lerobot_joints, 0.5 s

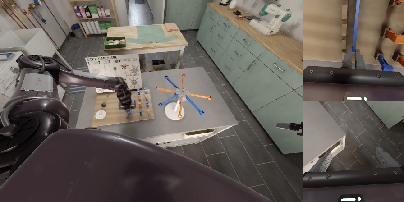R joints 27 119 -32 129 -51 -9 123, 430 -466 1224, 51 -23 -83, -12 -97 20, 110. L joints 79 61 -119 102 -53 -13 159, 384 308 917, -1 0 -100, 50 -87 -1, 7. Torso joints 912. Base. Head 22 57. Camera 119 25 1609, 50 20 -84, 37 -93 0
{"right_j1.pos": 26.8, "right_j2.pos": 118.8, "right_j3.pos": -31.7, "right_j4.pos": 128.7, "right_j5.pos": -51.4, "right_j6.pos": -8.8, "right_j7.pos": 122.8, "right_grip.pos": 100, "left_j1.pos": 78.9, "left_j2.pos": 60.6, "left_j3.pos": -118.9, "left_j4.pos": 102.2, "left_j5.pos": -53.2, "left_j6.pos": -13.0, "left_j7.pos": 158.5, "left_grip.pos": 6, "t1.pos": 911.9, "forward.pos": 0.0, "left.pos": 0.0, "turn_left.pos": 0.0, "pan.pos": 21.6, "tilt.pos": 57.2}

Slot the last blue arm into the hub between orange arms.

{"right_j1.pos": 26.8, "right_j2.pos": 118.8, "right_j3.pos": -31.7, "right_j4.pos": 128.7, "right_j5.pos": -51.4, "right_j6.pos": -8.8, "right_j7.pos": 122.7, "right_grip.pos": 100, "left_j1.pos": 78.8, "left_j2.pos": 59.2, "left_j3.pos": -118.2, "left_j4.pos": 101.8, "left_j5.pos": -53.9, "left_j6.pos": -12.9, "left_j7.pos": 159.7, "left_grip.pos": 0, "t1.pos": 911.9, "forward.pos": -0.1, "left.pos": 0.0, "turn_left.pos": 0.0, "pan.pos": 21.8, "tilt.pos": 57.2}
